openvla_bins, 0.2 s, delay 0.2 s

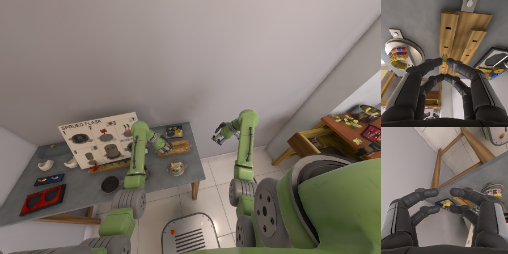R 159 60 777, -39 38 84, -46 71 -54, 19, tips 19 -17 130, 18 17 131, -18 17 131, -18 -17 131. L -137 133 805, 42 48 77, -27 -74 61, 4, tips 18 10 146, 18 -10 147, -18 -6 145, -18 6 145. Base. Camera 779, 0 -64 -77

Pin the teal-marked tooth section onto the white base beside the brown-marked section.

128 128 128 128 128 128 38 128 128 128 128 128 128 128 128 128 128 128 128 135 130 120 128 110 107 0 128 128 128 128 128 128 128 128 128 128 128 128 128 128 128
